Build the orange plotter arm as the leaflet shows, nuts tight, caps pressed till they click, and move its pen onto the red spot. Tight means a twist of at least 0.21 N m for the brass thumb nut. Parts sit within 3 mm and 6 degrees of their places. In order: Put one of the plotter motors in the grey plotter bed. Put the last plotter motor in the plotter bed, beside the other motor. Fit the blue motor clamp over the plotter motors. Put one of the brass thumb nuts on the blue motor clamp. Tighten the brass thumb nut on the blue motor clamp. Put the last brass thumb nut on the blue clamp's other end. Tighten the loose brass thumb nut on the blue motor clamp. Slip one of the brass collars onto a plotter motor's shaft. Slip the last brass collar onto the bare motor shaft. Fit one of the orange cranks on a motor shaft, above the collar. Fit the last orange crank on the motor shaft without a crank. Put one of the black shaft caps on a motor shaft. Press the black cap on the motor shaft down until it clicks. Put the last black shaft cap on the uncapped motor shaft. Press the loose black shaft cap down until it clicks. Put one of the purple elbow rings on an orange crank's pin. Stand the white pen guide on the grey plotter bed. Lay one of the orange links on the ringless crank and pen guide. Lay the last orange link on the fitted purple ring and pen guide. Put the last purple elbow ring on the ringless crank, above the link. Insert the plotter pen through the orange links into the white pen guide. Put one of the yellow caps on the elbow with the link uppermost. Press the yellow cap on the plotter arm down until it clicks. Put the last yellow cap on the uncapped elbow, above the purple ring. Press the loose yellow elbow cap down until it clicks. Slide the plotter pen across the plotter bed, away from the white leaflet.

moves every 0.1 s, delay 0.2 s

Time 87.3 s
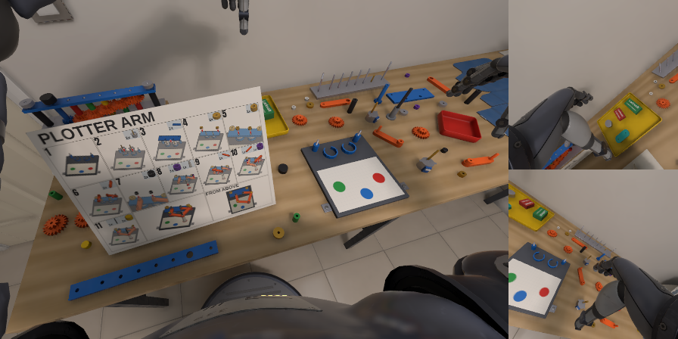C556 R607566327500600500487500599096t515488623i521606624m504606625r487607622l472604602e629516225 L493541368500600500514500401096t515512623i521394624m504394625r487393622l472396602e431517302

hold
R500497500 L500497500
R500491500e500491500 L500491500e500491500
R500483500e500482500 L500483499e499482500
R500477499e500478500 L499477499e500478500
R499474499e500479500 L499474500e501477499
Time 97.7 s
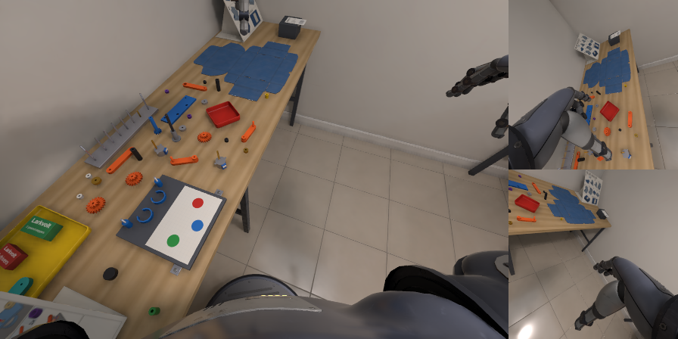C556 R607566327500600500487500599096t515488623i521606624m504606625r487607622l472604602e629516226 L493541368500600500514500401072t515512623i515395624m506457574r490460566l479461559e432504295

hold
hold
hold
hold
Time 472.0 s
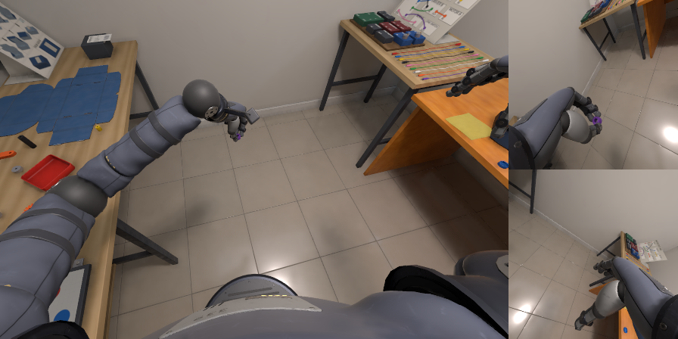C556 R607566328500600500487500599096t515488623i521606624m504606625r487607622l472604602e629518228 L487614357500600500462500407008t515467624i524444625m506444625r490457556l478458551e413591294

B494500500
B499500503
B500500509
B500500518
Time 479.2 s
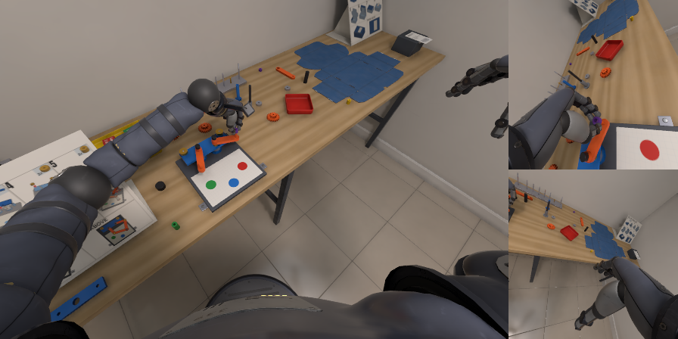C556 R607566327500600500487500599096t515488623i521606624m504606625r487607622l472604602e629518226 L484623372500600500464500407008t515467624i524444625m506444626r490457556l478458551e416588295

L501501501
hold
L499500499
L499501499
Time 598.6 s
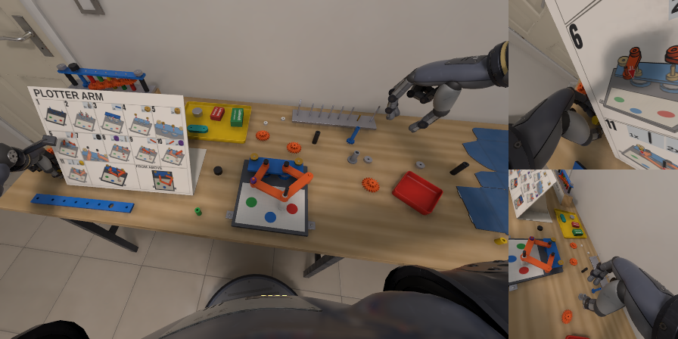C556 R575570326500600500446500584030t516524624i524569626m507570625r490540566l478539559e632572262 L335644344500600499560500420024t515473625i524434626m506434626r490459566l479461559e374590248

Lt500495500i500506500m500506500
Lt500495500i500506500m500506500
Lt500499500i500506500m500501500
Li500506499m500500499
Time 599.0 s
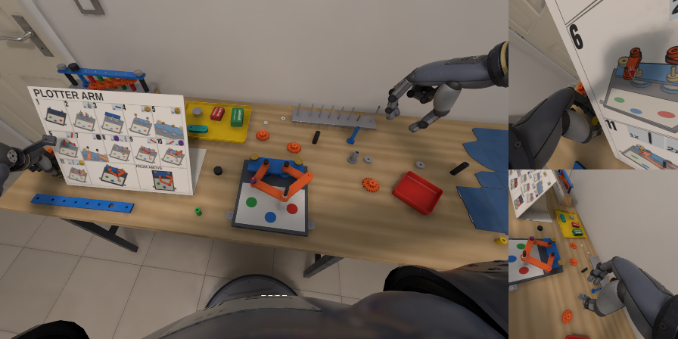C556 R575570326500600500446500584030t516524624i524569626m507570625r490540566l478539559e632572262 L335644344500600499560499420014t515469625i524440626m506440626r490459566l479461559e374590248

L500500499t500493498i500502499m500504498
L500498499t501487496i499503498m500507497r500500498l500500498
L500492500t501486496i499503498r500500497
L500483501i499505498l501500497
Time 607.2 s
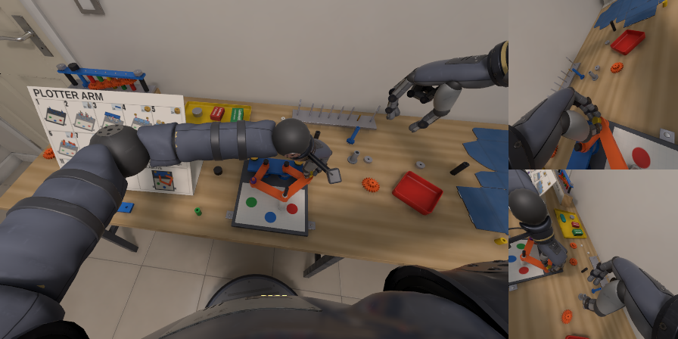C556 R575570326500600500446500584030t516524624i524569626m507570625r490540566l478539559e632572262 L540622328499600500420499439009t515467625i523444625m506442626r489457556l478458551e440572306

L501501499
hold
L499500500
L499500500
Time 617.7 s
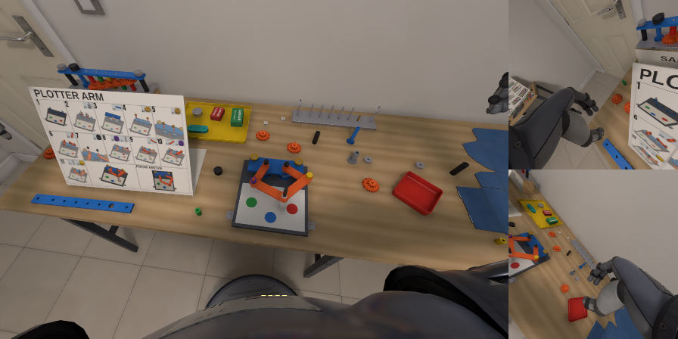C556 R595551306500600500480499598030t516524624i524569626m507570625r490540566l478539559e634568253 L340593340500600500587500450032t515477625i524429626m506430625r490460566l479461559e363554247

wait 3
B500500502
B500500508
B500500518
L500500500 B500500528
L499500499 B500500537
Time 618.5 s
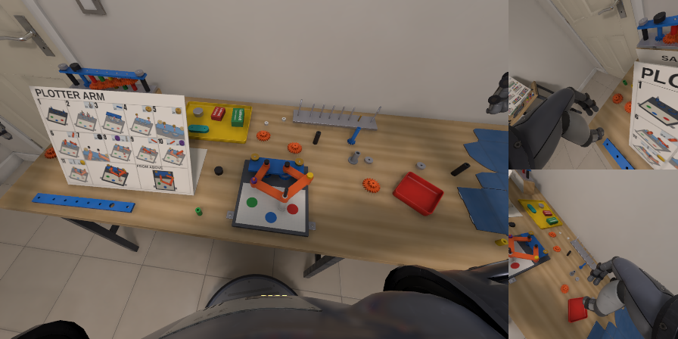C556 R595551306500600501480499598030t516524624i524569626m507570625r490540566l478539559e634568253 L340593340499600500586500450032t515477625i524429626m506430625r490460566l479461559e363554247

R498500501 B500500545
L499500499 B500500553
L499500499 B500500559
B500500565
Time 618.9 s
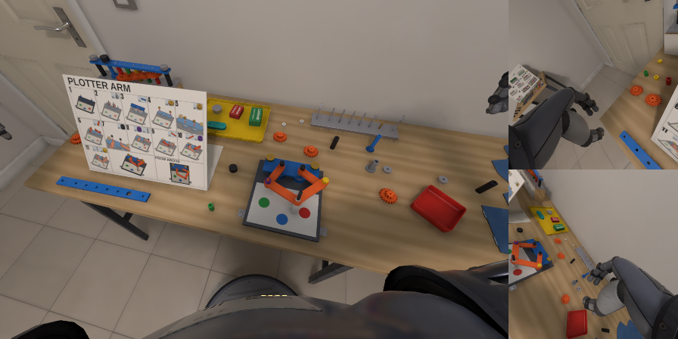C556 R595551306500600501480499598030t516524624i524569626m507570625r490540566l478539559e634568256 L340593340499600500587500450032t515477625i524429626m506430625r490460566l479461559e363554244

B500500570
B500500574
L499500499 B500500577
B500500579
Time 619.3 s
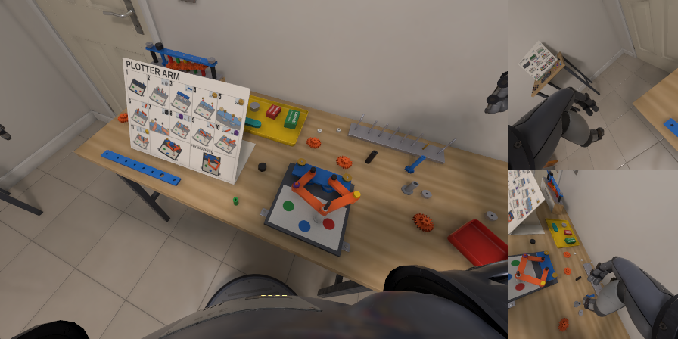C556 R595551306500600500480499598030t516524624i524569626m507570625r490540566l478539559e634568253 L340593340499600500586500450032t515477625i524429626m506430625r490460566l479461559e363554247

B500500579
B500500579
R500500500 B500500577
B500500574
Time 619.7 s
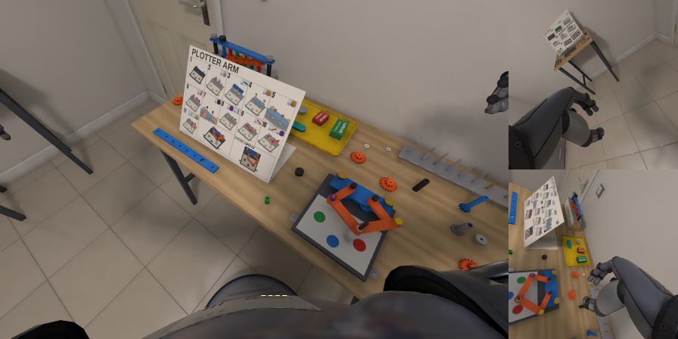C556 R595551306500600500480500598030t516524624i524569626m507570625r490540566l478539559e635568253 L340593340500600500587500450032t515477625i524429626m506430625r490460566l479461559e363554246

B500500570
B500500566
B500500560
L501500501 B500500552
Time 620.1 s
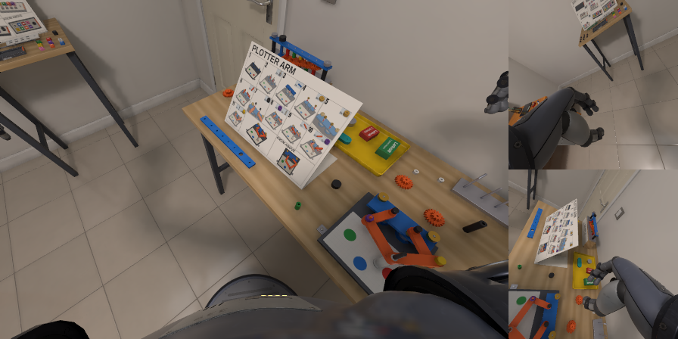C556 R595551306500600500480500598030t516524624i524569626m507570625r490540566l478539559e634568257 L340593340500600500586500450032t515477625i524429626m506430625r490460566l479461559e362554243

B500500544
R501500499 B500500536
L501499500 B500500528
B500500519
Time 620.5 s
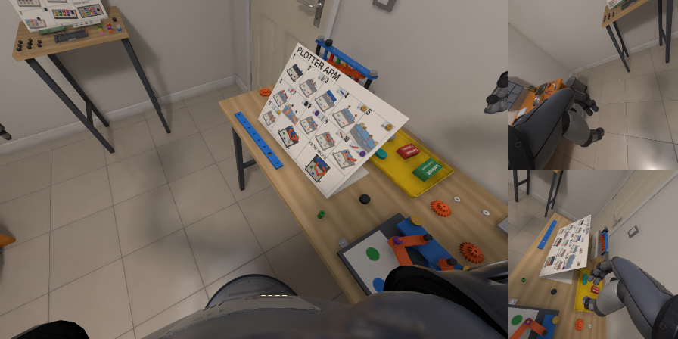C556 R595551306500600500480500598030t516524624i524569626m507570625r490540566l478539559e635568253 L340593340500600500586500450032t515477625i524429626m506430625r490460566l479461559e363554247

R501500500 L501499501 B500500510
R502500499 L502500502 B504500502
B513500499
L500501501500500500500 B526500499
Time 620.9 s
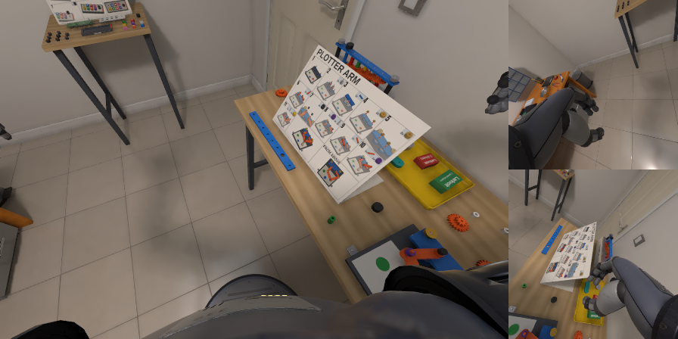C556 R595551306500600500480500598030t516524624i524569626m507570625r490540566l478539559e635568253 L340593340500600500586500450032t515477625i524429626m506430625r490460566l479461559e363554247

R499501505 L499502503 B538500500
B548500500
B555500499
B560500499
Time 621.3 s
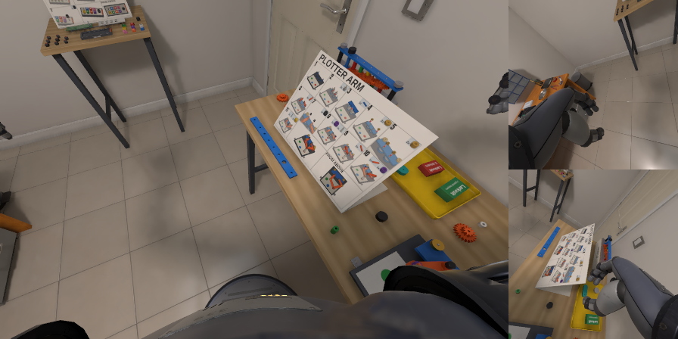C556 R595551306500600501480499598030t516524624i524569626m507570625r490540566l478539559e634568257 L340593341499600501586501450032t515477625i524429626m506430625r490460566l479461559e362554251

B561500500
B560500500
B556500500
B549500500
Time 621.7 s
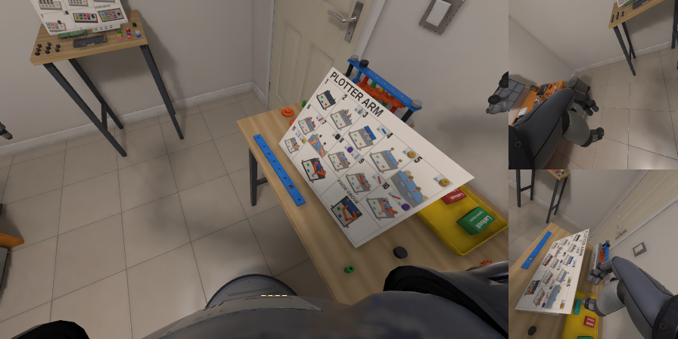C556 R595551306500600501480499598030t516524624i524569626m507570625r490540566l478539559e634568253 L340593340500600500586500450032t515477625i524429626m506430625r490460566l479461559e363554247

B540500500
R501499496500500500500 B529500500
B516500500
B504500498
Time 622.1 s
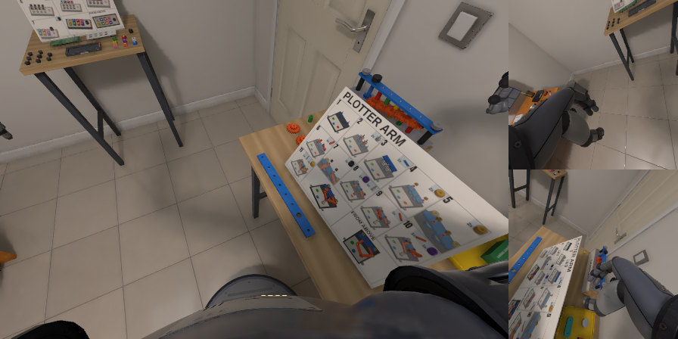C556 R595551306500600500480500598030t516524624i524569626m507570625r490540566l478539559e634568254 L340594340500600500586500450032t515477625i524429626m506430625r490460566l479461559e363554248

R500499496 B499500494
B499500486
B500500478
R501501503 L501501504 B500500470
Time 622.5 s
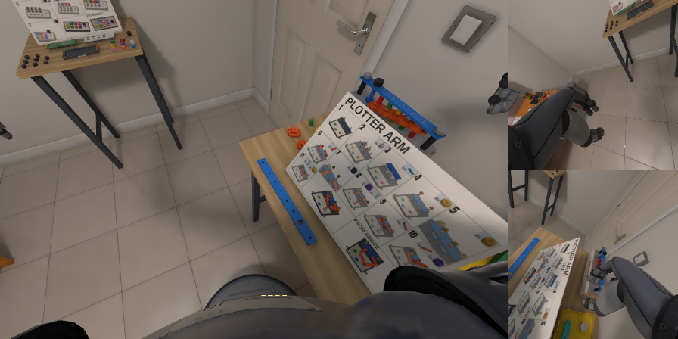C556 R595551306500600500480500598030t516524624i524569626m507570625r490540566l478539559e635568252 L340594340500600500586500450032t515477625i524429626m506430625r490460566l479461559e363554247

B500500463
R501500498 L501499500 B500500456
B500500450
L501500500 B500500444
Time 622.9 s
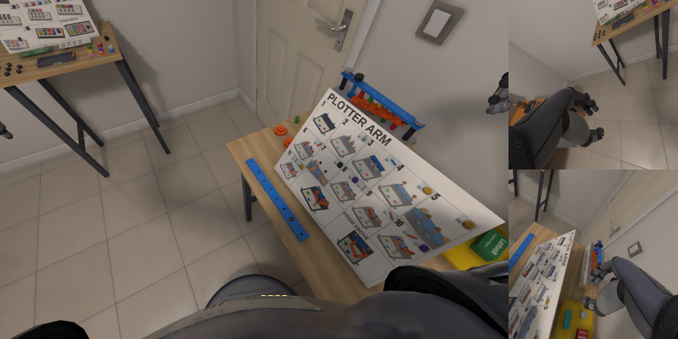C556 R595551306500600500480500598030t516524624i524569626m507570625r490540566l478539559e635568253 L340593341500600500586500450032t515477625i524429626m506430625r490460566l479461559e363554247

L501500501 B500500438
R501500500 L501500501 B500500433
B500500429
L501499500 B500500426
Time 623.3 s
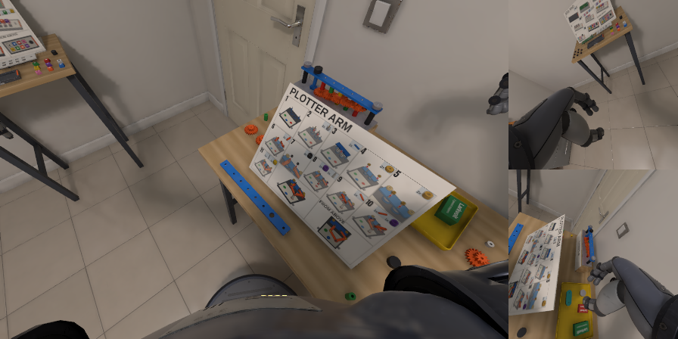C556 R595551306500600500480500598030t516524624i524569626m507570625r490540566l478539559e635568250 L340593341500600500586500450032t515477625i524429626m506430625r490460566l479461559e364554251

B500500423
B500500421
B500500420
B500500419
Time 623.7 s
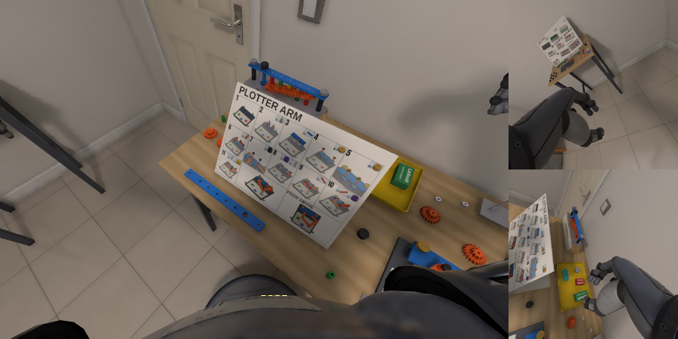C556 R596551305500600500480500598030t516524624i524569626m507570625r490540566l478539559e634568253 L341593341500600500586500450032t515477625i524429626m506430625r490460566l479461559e363554248

B500500418
B500500419
B500500421
B500500424
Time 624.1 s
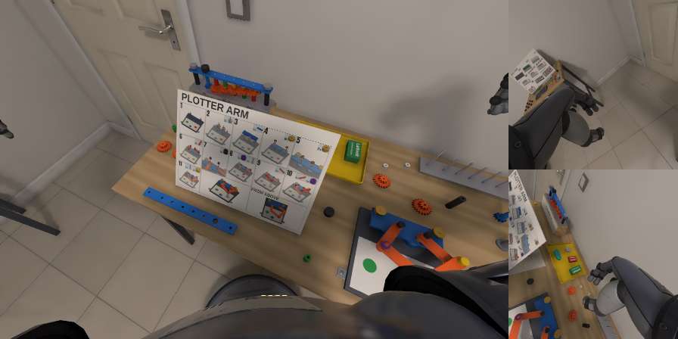C556 R596551305500600500480500598030t516524624i524569626m507570625r490540566l478539559e634568253 L341593341500600500586500450032t515477625i524429626m506430625r490460566l479461559e363554248

B500500427
B500500430
B500500434
B500500440
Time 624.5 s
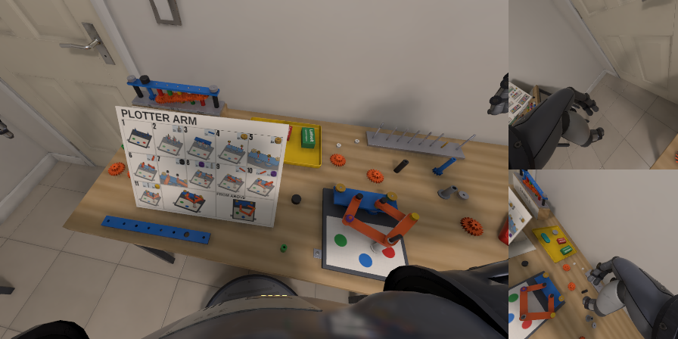C556 R596551305500600500480500598030t516524624i524569626m507570625r490540566l478539559e634568253 L341593341500600500586500450032t515477625i524429626m506430625r490460566l479461559e363554248

B500500446
L499500499 B500500452
R499499500 B500500458
L499500499 B500500465
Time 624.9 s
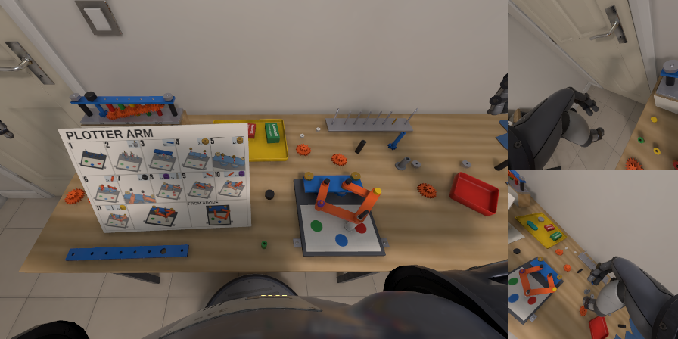C556 R596551305500600500480500598030t516524624i524569626m507570625r490540566l478539559e634568253 L341593341500600500586500450032t515477625i524429626m506430625r490460566l479461559e363554248

B500500473
R499500501 L499500499 B500500480
B500500488
L499500499 B500500495
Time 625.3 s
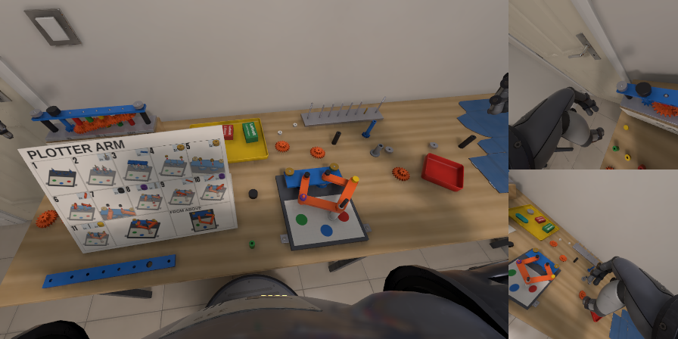C556 R596551305500600500480500598030t516524624i524569626m507570625r490540566l478539559e634568253 L340593341500600500586500450032t515477625i524429626m506430625r490460566l479461559e363554248

hold
hold
hold
hold
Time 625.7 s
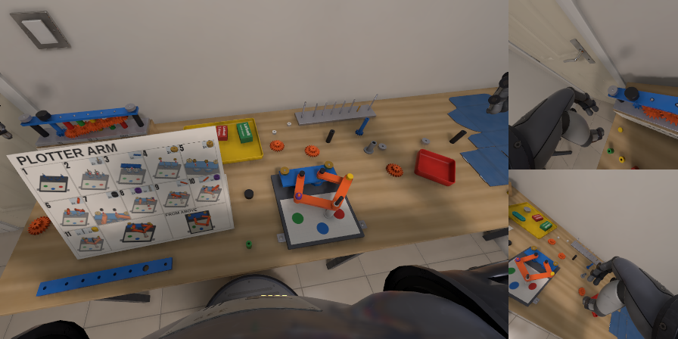C556 R595551306500600500480500598030t516524624i524569626m507570625r490540566l478539559e635568253 L340593341500600500586500450032t515477625i524429626m506430625r490460566l479461559e363554247

L498500498
L496502495500499500500
L494513493
L494526492500499500500
L495540494500499500500
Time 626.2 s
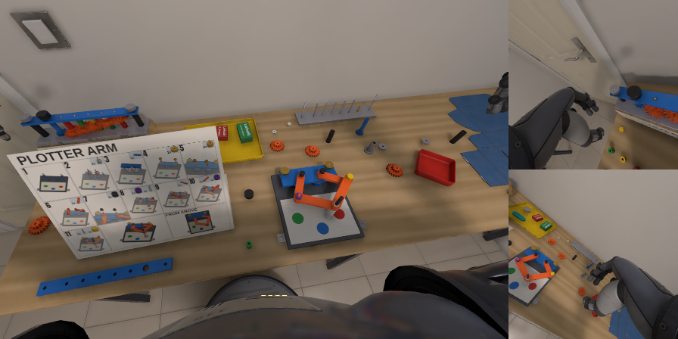C556 R595551306500600500480500598030t516524624i524569626m507570625r490540566l478539559e634568253 L339594339500600500587500450032t515477625i524429626m506430625r490460566l479461559e363554246

L497549497500499500500
L498553498
L498551498
L499545498
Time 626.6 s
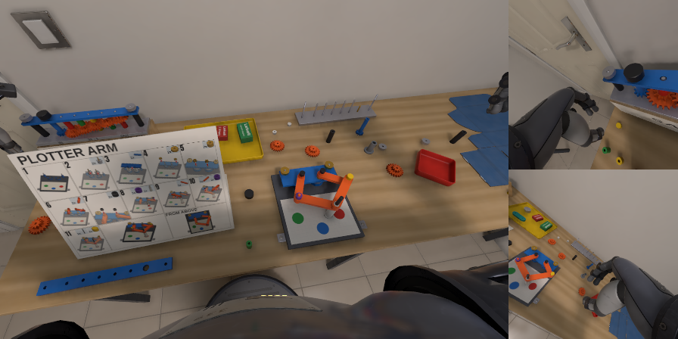C556 R595551306500600500480500598030t516524624i524569626m507570625r490540566l478539559e635568253 L337613337500600500588500452032t515477625i524429626m506430625r490460566l479461559e363558244

L500536499500499500500
L500522499
L500511500
hold
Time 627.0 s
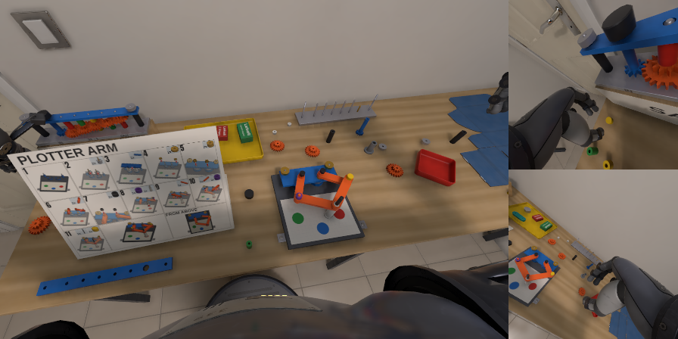C556 R595551306500600500480500598030t516524624i524569626m507570625r490540566l478539559e635568253 L337630337500600500588500452032t515477625i524429626m506430625r490460566l479461559e364563246

hold
hold
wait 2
L500503502
L499508504
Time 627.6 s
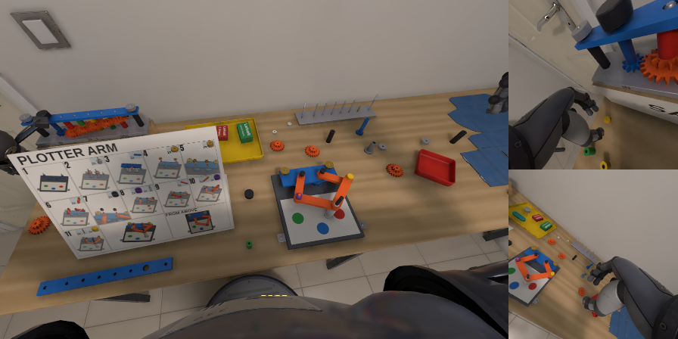C556 R595551306500600500480500598030t516524624i524569626m507570625r490540566l478539559e635568253 L337633336500600500588500452032t515477625i524429626m506430625r490460566l479461559e364564246

L499516505
L499521506501500499500
L499521504
L500517501
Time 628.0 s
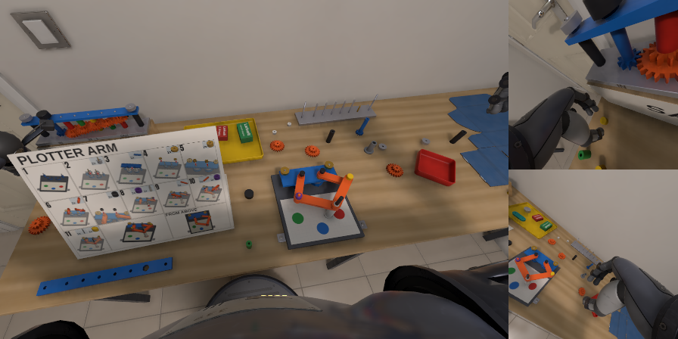C556 R595551306500600500480500598030t516524624i524569626m507570625r490540566l478539559e634568253 L336638338500600500588500452032t515477625i524429626m506430625r490460566l479461559e365566248

L500512500
L500506500
hold
hold
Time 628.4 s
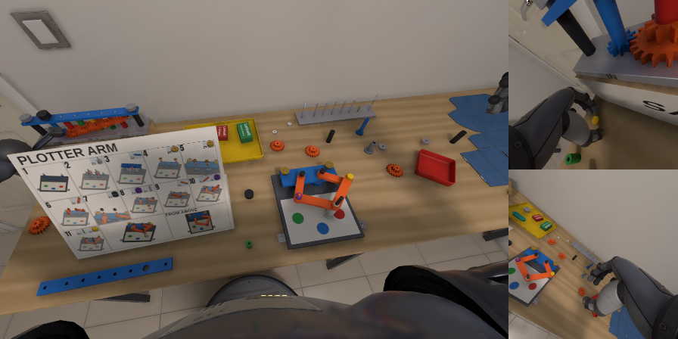C556 R595551306500600500480500598030t516524624i524569626m507570625r490540566l478539559e634568253 L336644339501600501588500453033t515477625i524430626m506430625r490460566l479461559e366569251

hold
L500501500t500493500i500506500m500505500
hold
L500500500i500506500m500505500
Lt500493499i500506499m500505500
Lt500494500i500506500m500505500
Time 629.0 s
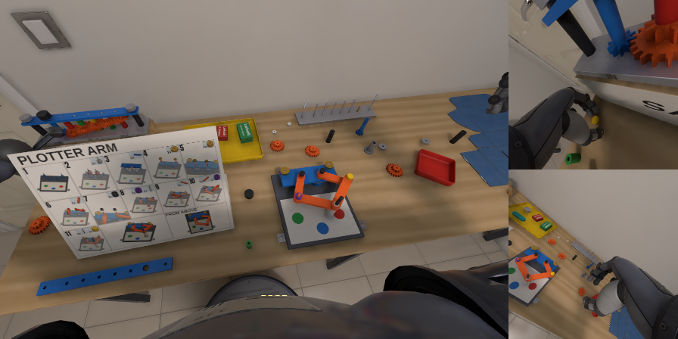C556 R595551306500600500480500598030t516524624i524569626m507570625r490540566l478539559e634568253 L336644339501600501588500452025t515474625i524434626m506433625r490460566l479461559e366569251

Li500505500m500505500
Lt500495500i500505500m500505500
Lt500499500m500505500
Lt500493498m500502499
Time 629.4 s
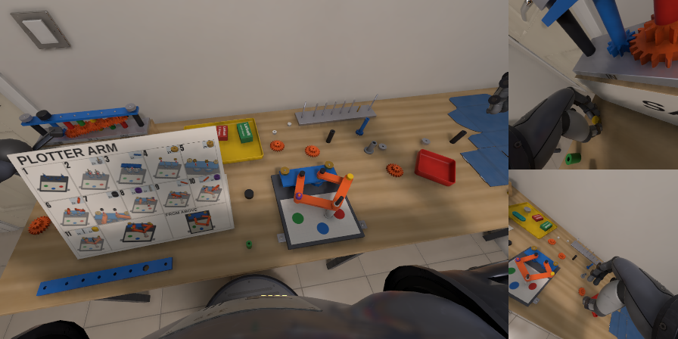C556 R595551306500600500480500598030t516524624i524569626m507570625r490540566l478539559e634568253 L336644339501600500588500452013t515468625i524440626m506439625r490460566l479461559e366569251

L500501500t501488496i499504498m500503497r500500497l500499498
Lt501482494i498506498m500505497l501500497
L500499500t501484495i498507497r500500497l501500497
L500495500i498508497m499508497r500500497l501499498
L500488500r500500497l501500498
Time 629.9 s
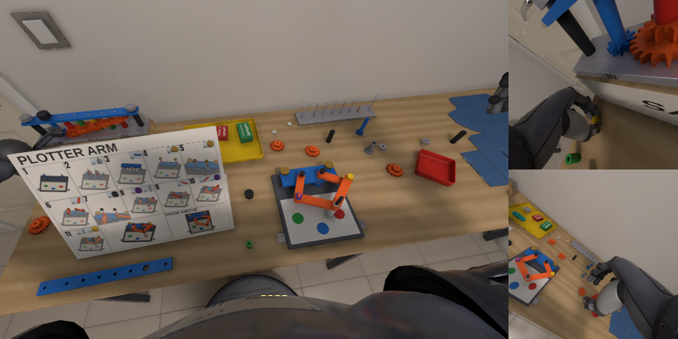C556 R595551306500600500480500598030t516524624i524569626m507570625r490540566l478539559e634568253 L336644339501600500588500452010t515465624i524441626m506440625r490460564l479461558e366569251

L500476500t502486495r500500497l500500498
L500460500
L500449500t502485495m500507497r500499497l500500498
L500443500
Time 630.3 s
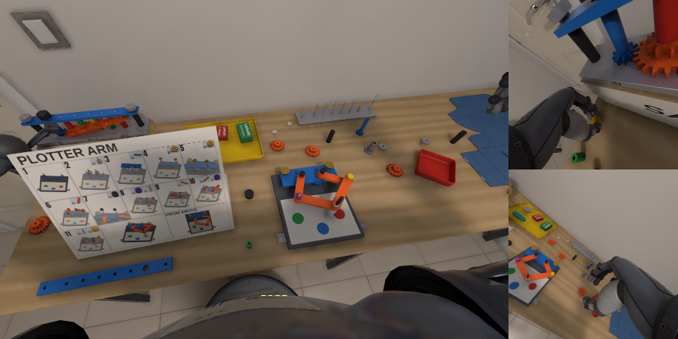C556 R595551306500600500480500598030t516524624i524569626m507570625r490540566l478539559e635568253 L336638339501600501588500452009t515465624i523442625m506440625r490460560l479460555e366567249

L500442500r500499498l500499498
L500442500
L501442500499501500500r500499499l500499499
L503442499
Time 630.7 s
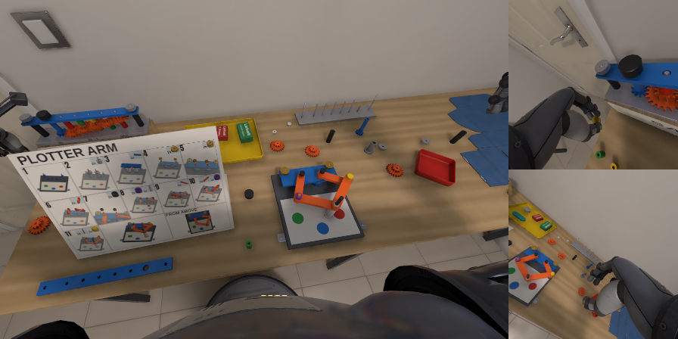C556 R595551306500600500480500598030t516524624i524569626m507570625r490540566l478539559e634568253 L336617339500600501588500453009t515465624i523442625m506441625r490459558l479460553e363559246

L509445499500503500500
L518448498500506500500r499499499l500499499e499486501
L527451496500508500500e499486499
L533454495500510500500
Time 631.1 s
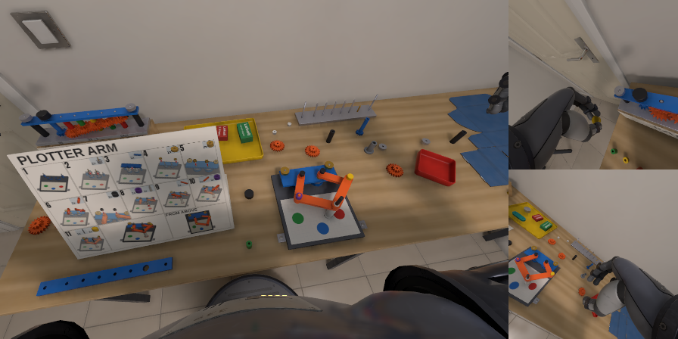C556 R595551306500600500480500598030t516524624i524569626m507570625r490540566l478539559e635568253 L338589339500600501587500450009t515465624i523442625m506441625r490458557l478459552e363554246

L539463495500512500500
L545474495499514500500
L550484494499516499500
L555494493500517499500
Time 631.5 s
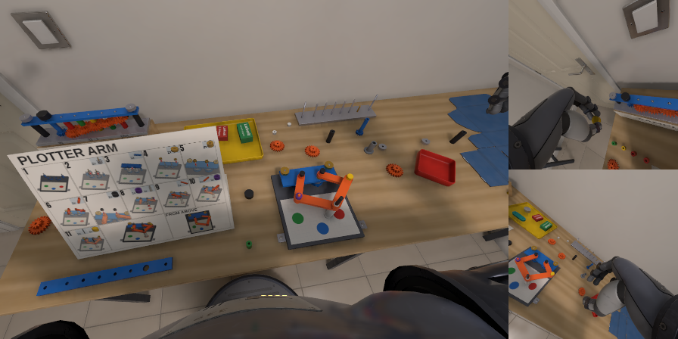C556 R595551306500600500480500598030t516524624i524569626m507570625r490540566l478539559e634568253 L350570337500600501580501440009t515465624i523442625m506441625r490458556l478458551e363549245

L557499492500518499500
L558501492500518499500
L559501492500518499500t500486495r500499500
L559501493499518499500
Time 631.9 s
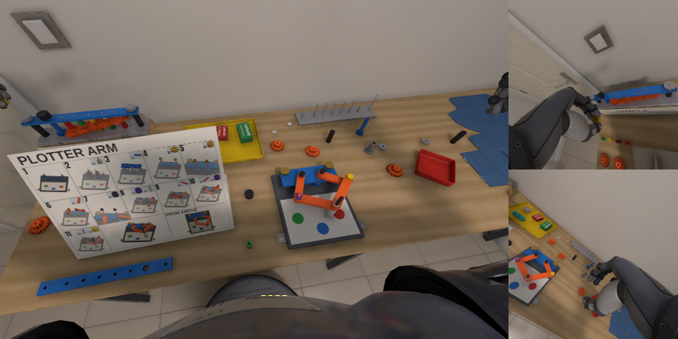C556 R595551306500600500480500598030t516524624i524569626m507570625r490540566l478539559e634568253 L376564333500600501560500420009t515465624i523442625m506441625r490458556l478458551e362548245

L559501493499518499500e504497514
L559501493500519499500
L559500492500519499500
L558500492500518500500
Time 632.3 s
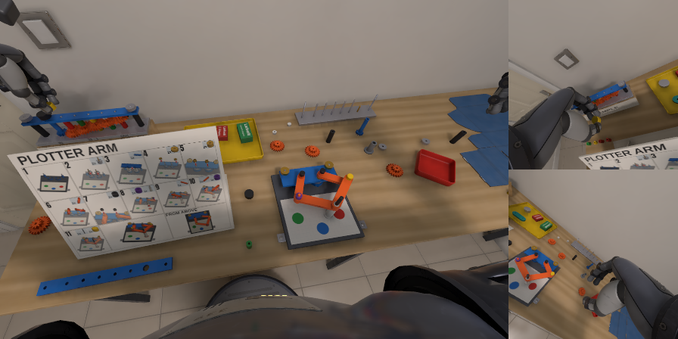C556 R595551306500600500480500598030t516524624i524569626m507570625r490540566l478539559e635568253 L402564330500600500536500407009t515466624i523442625m506440625r490457556l478458551e364548249

L544500494500514500500
L521501498
hold
hold
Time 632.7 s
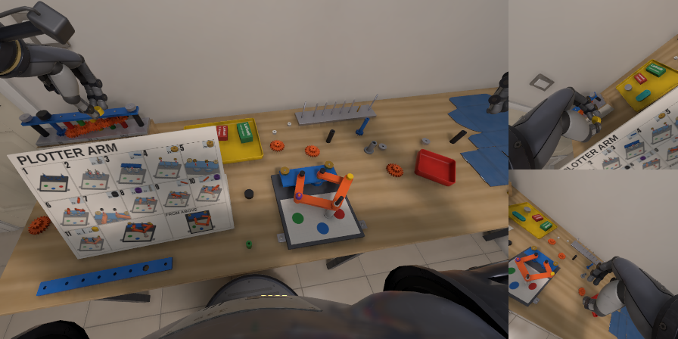C556 R595551306500600500480500598030t516524624i524569626m507570625r490540566l478539559e634568253 L426564327499600500510501401009t514466624i523442625m506440625r490457556l478458551e367547259

hold
hold
L526499497500508499500
L551499493500516499500
